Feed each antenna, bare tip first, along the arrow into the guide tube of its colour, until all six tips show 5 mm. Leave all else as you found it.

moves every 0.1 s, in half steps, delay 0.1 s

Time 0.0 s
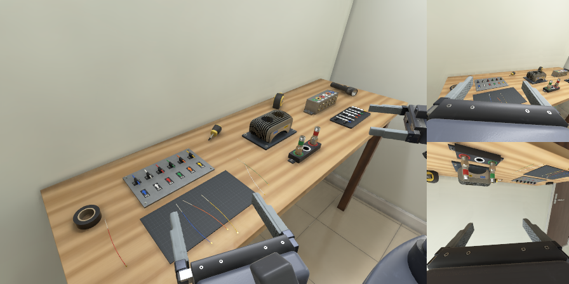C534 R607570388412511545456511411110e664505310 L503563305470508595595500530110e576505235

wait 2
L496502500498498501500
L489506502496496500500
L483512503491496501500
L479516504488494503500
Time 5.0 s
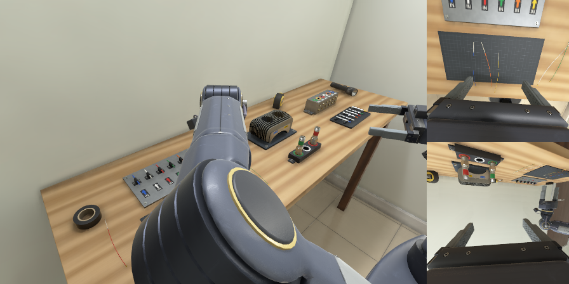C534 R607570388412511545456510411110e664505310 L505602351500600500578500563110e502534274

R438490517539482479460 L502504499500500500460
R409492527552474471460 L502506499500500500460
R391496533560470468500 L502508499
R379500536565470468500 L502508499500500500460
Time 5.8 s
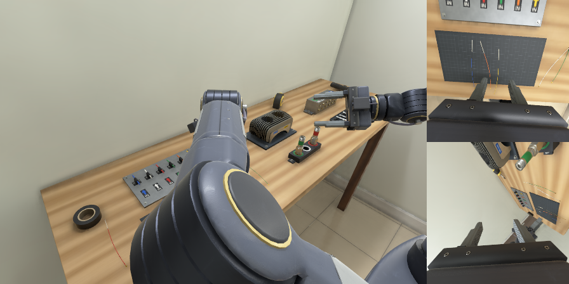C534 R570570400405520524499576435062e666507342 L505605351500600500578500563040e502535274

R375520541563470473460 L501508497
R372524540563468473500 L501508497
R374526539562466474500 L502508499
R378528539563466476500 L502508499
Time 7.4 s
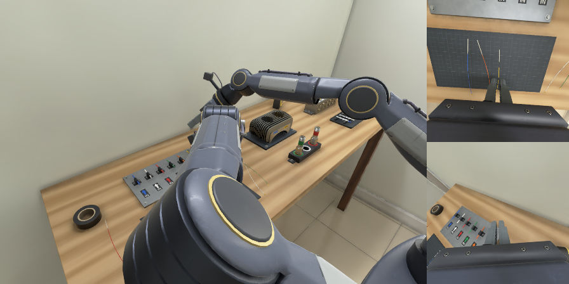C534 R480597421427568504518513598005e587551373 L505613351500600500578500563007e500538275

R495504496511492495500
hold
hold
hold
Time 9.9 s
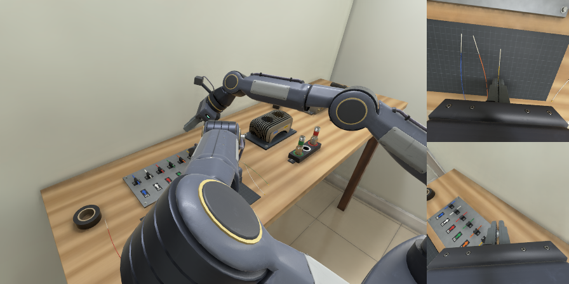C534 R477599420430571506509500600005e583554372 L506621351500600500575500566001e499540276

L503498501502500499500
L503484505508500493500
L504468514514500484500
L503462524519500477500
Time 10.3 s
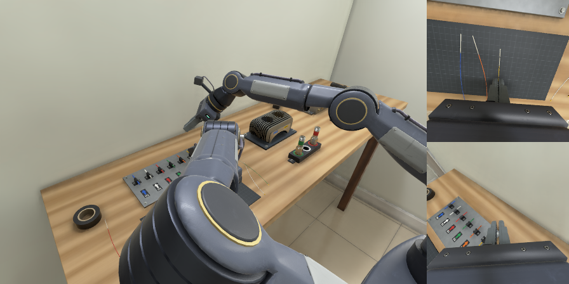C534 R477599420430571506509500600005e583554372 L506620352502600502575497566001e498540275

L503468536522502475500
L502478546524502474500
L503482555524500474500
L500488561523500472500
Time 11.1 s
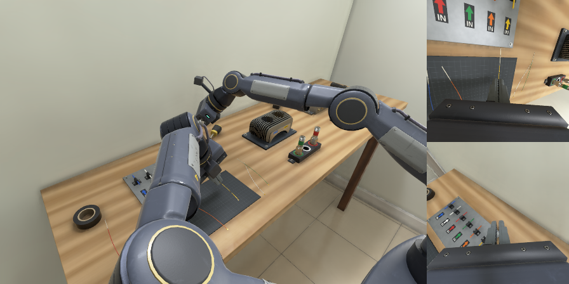C534 R477599420430571506509500600005e583554372 L505613372538587531566451557001e490555275

L482514560522500475500
L482514548516500483500
L485512537511500491500
L491506520505500497500
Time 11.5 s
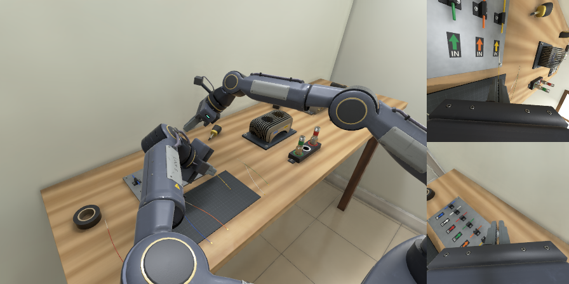C534 R477599420430571506509500600005e583554372 L501616384552574543556433548001e488569282

hold
hold
hold
hold
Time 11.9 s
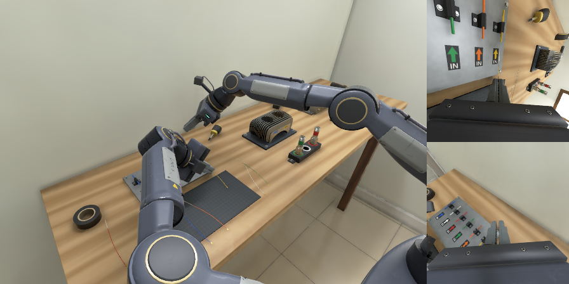C534 R477599420430571506509500600005e583554372 L500617387553572545555431546001e488572284

hold
hold
hold
hold
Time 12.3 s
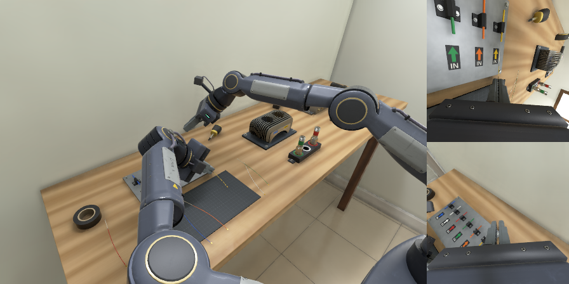C534 R477599420430571506509500600005e583554372 L500617387553572545555431547001e488572284

hold
hold
hold
hold
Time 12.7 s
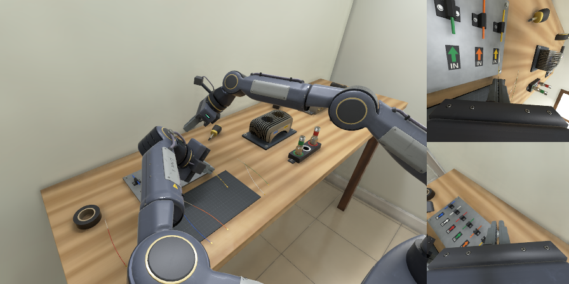C534 R477599420430571506509500600005e583554372 L500617387553572545555431547001e488572284

hold
hold
hold
hold
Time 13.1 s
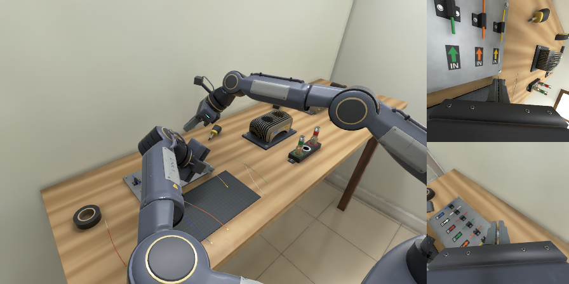C534 R477599420430571506509500600005e583554372 L500617387553572545555431547001e488572284

hold
L503498501
L499498505
L496498509
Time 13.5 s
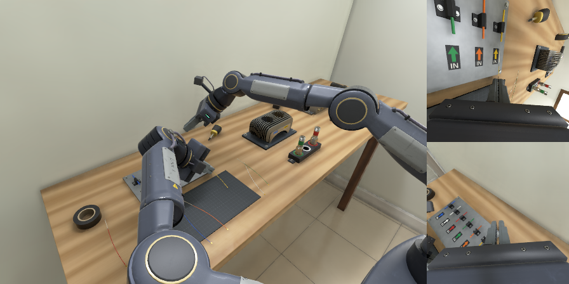C534 R477599420430571506509500600005e583554372 L500617387553572545555431547001e488572284

L498498508
L499498505
L499498503
hold
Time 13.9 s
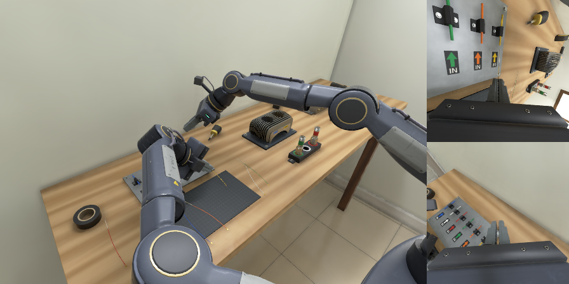C534 R477599420430571506509500600005e583554372 L499616388553572545555431546001e489572286

hold
hold
hold
hold
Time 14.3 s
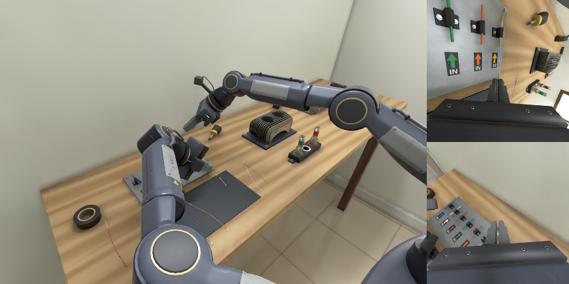C534 R477599420430571506509500600005e583554372 L499616389553572545555431547001e489572287

hold
hold
L503498501
L501498502
L499498503
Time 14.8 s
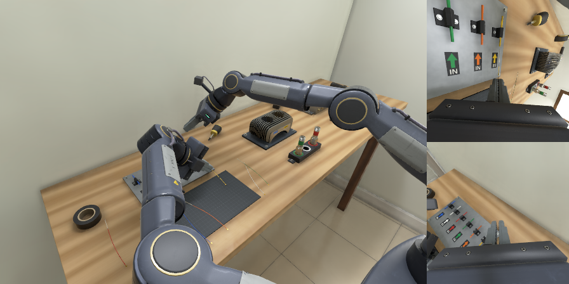C534 R477599420430571506509500600005e583554372 L499616389553572545555431547001e489572287

L499498503
L498498504
L499498505
hold
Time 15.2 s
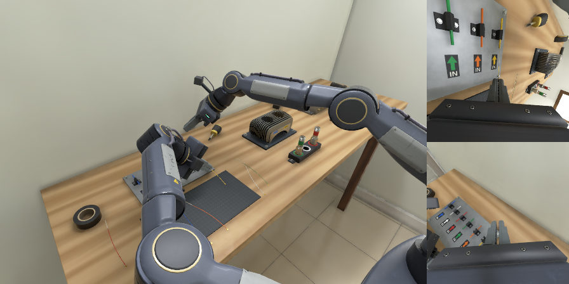C534 R477599420430571506509500600005e583554372 L498616389553572545555431547001e489573288

hold
hold
hold
hold
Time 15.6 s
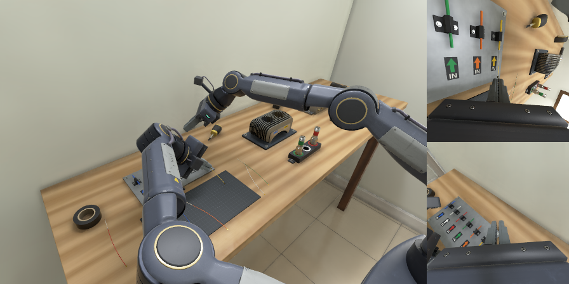C534 R477599420430571506509500600005e583554372 L498616390553572545555431547001e490573289

L496498505
L492500510
L485502518
L480502524
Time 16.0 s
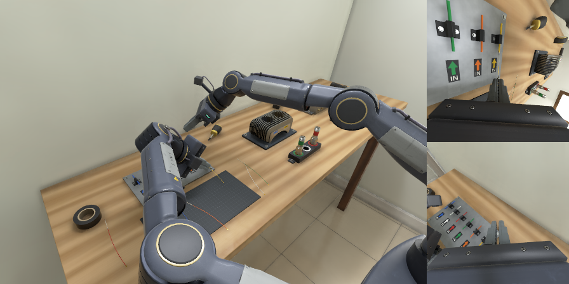C534 R477599420430571506509500600005e583554372 L497616391553572545555431547001e490573290

L474502530501498502500
L472502531
L477502528503498501500
L483500522503498501500
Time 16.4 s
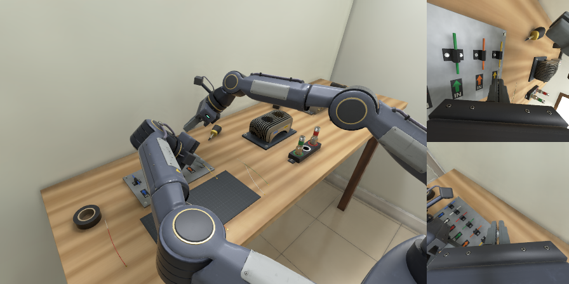C534 R477599420430571506509500600005e583554372 L491617397552572545555431547001e495576299

L491498512
hold
hold
hold
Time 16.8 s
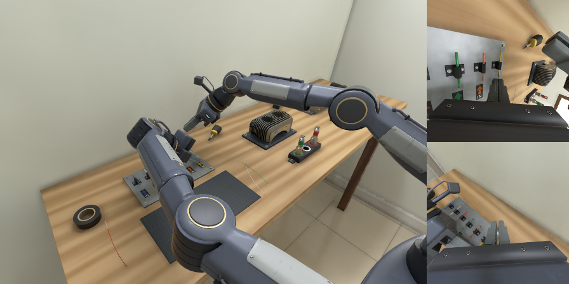C534 R477599420430571506509500600005e584554372 L489617400552572547555430546001e498578305

hold
hold
hold
hold
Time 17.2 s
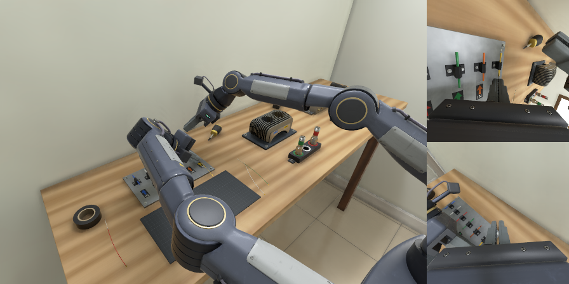C534 R477599420430571506509500600005e584554372 L488617400552572547555430546001e498578305

hold
hold
hold
hold
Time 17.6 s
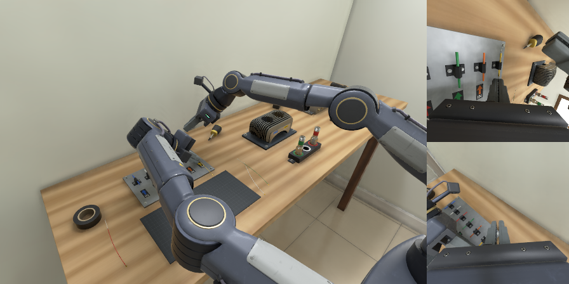C534 R477599420430571506509500600005e584554372 L488617400552572547555430546001e498578305

hold
hold
L503500498500500500508
hold
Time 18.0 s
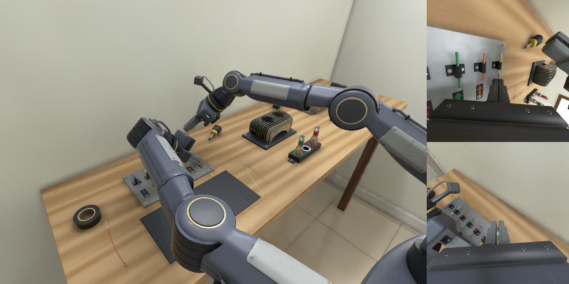C534 R477599420430571506509500600005e583554372 L488617400552572547555430546001e498578305

hold
hold
hold
hold
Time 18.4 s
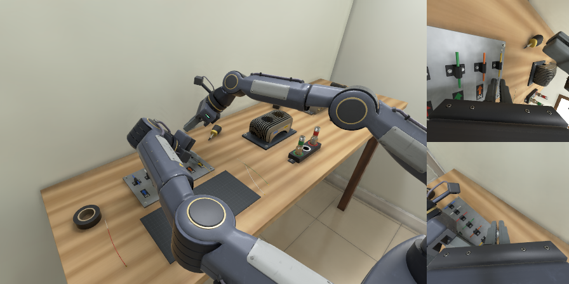C534 R477599420430571506509500600005e583554372 L489618400552572547555430546007e498578305

hold
hold
hold
R506498499 L504494495499500503500
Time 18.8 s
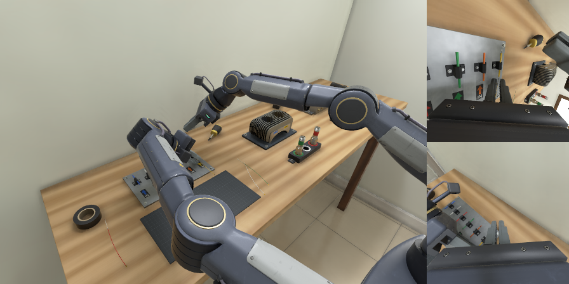C534 R477599420430571506509500600005e583554372 L489618400552572547555430546007e498578305

R524498504 L511482487495506510500
R541498510 L519470474490510518500
R552496513 L538468470485514525500
R554498512 L552476466483516529500
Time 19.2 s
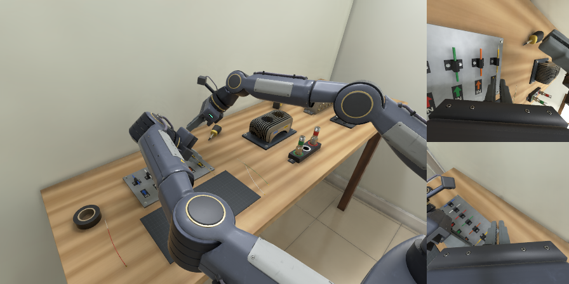C534 R481599421430571506509500600005e587550373 L490615398549576542561436547007e497573303

R554500512 L567484468483518529500
R553500514 L575490469483518529500
R553500514 L585496470483518529500
R552498513 L590502471483516529500
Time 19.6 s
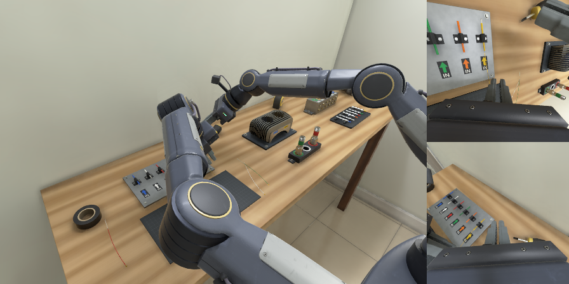C534 R492599424430571506509500600005e596542375 L502611391535589527578456545007e498561299

R552500513e530480507 L588508472483516529500
R552500513 L587512473481518530500
R553500514 L578514478481518530500
R550498514 L569516482482516528500
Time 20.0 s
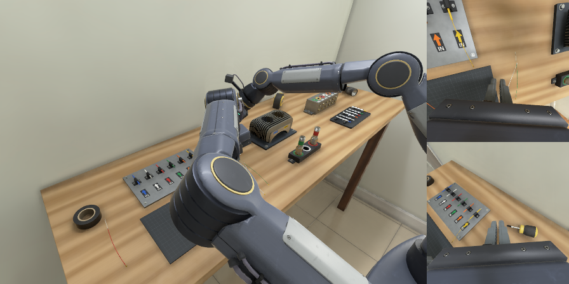C534 R502599427430571506509500600005e604536377 L520613386517598512590479539007e503551301

R538498509 L553516484486512523500
R524498504 L537514487489510516500
R513500502 L518508491
L507504496499502503500
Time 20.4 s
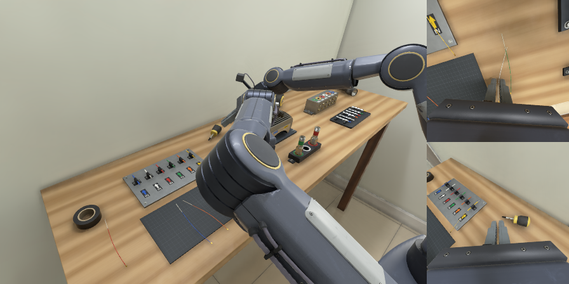C534 R510599429429571506509500600005e610534378 L531616383501600501595499531007e511548307

R501498497
L501498497
hold
hold
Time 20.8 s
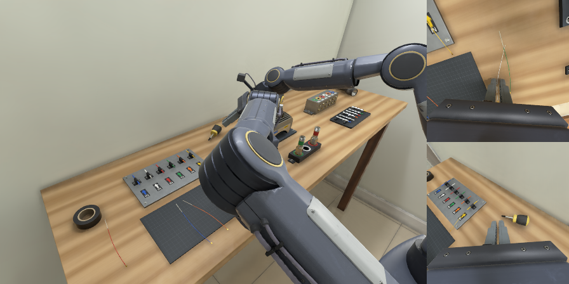C534 R511599430430571506509500600005e610533378 L532617382500600500595500530007e511547307

R501500497
R498500497
hold
R501498497
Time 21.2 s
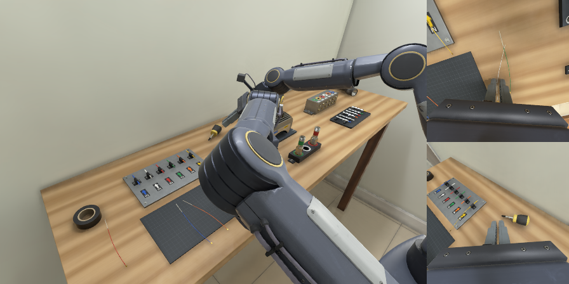C534 R510600429430571506509500600005e610533378 L532617382500600500595500530007e511547307

hold
hold
L500514500500506500500
L500526500500512500500
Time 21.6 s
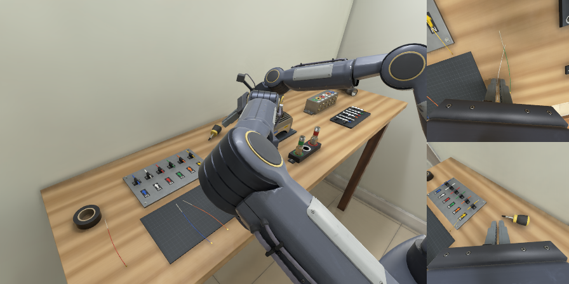C534 R510600429430571506509500600005e610533378 L532617382500600500595500530007e511547307

L500528500
L500516500
L499508498
hold
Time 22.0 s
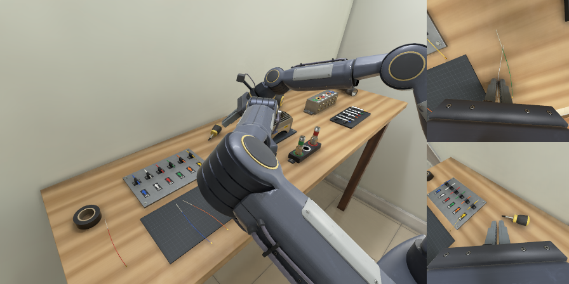C534 R510600429430571506509500600005e610533378 L532622383500600500597500525007e511550308

hold
L501502497500500500497
hold
hold
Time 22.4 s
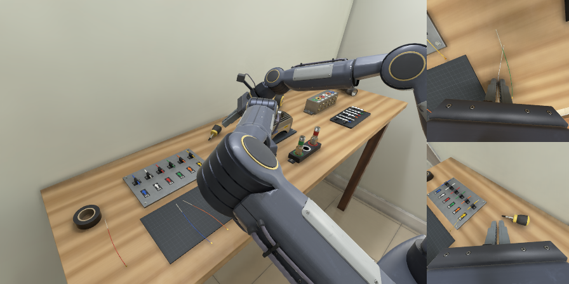C534 R510600429430571506509500600005e610533378 L532622383500600500597500525007e510550308

hold
hold
hold
hold
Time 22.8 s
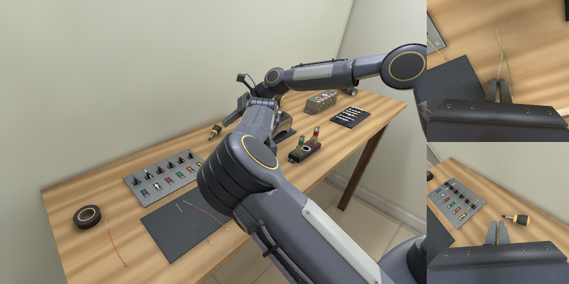C534 R510600429430571506509500600005e610533378 L532622383500600500597500525007e511550308

hold
hold
hold
R488498488 L498494497501498497500
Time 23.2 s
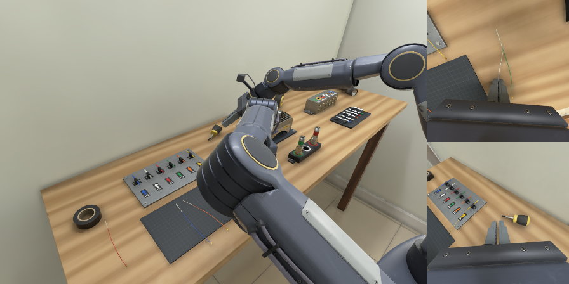C534 R510600429430571506509500600005e610533378 L532622383500600500597500525001e510550308

R468498470 L491482494503496493500
R448498452 L477470486508492486500
R433498440 L458466474513486478500
R428496436 L440470464516482472500
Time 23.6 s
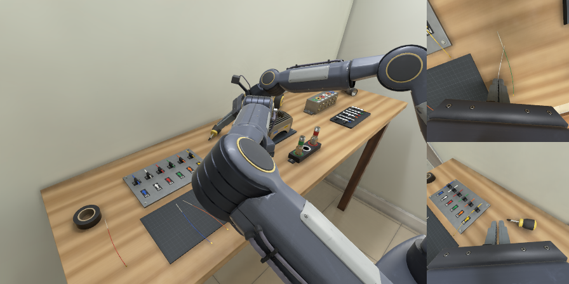C534 R504600424430571506508500600005e606534376 L530619382505600503596494528001e508549305

R428498436 L426476459516482472500
R430498439 L414480454516484472500
R436498441 L411486453514486473500
R438498444 L409490454513484476500
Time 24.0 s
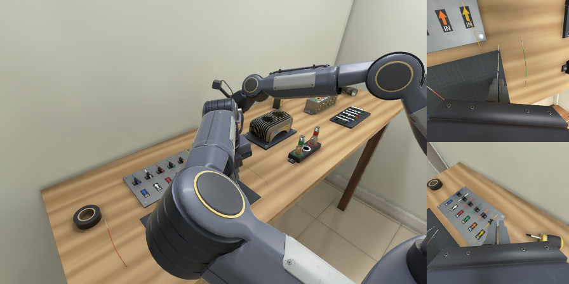C534 R489600412430571506509500600005e596536369 L515614374523596515589473538001e497550287

R441498445 L409494454512484477500
R439498446 L409496457513486476500
R438498444 L406500461513486476500
R437498442 L409504469513484476500
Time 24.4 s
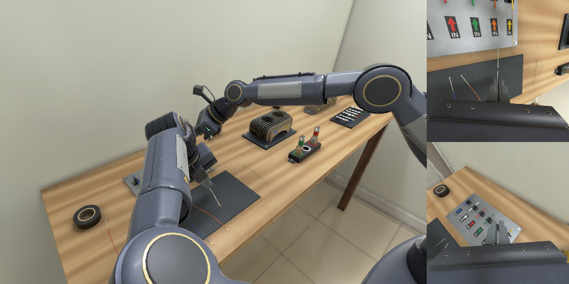C534 R476600401430571506509500600005e586540362 L496612365537589527578454543001e489556272

R433498440 L410508475514484473500
R434498442 L421510482514484473500e480570491
R444500450 L439510492513486478500e484572500
R461498463 L460510503510490485500e491554512
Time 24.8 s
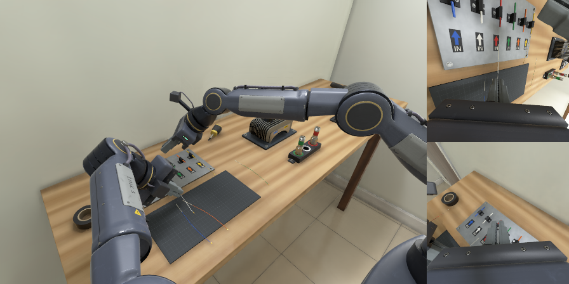C534 R462600389430571506509500600005e576549355 L477614359549577540562436546001e485567266

R479496477 L474508511e498534527
R493496488 L486506511
R500498496 L495502508
hold
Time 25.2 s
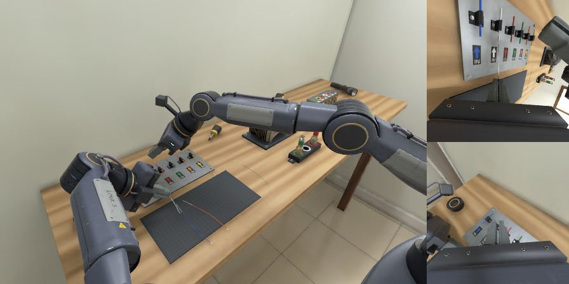C534 R456600383430571506509500600005e571556351 L470616361553572546555430545001e484575269

hold
hold
hold
hold
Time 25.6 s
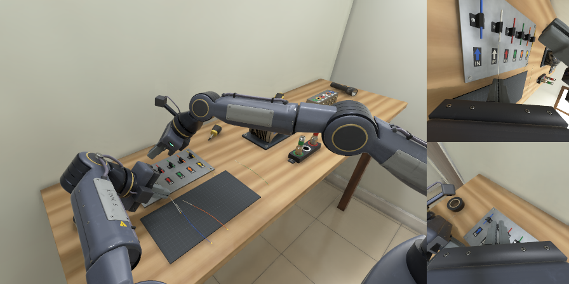C534 R456600383430571506509500600005e571556351 L470616361553572545556430545001e484575270

R507498503 L504496500
hold
hold
hold
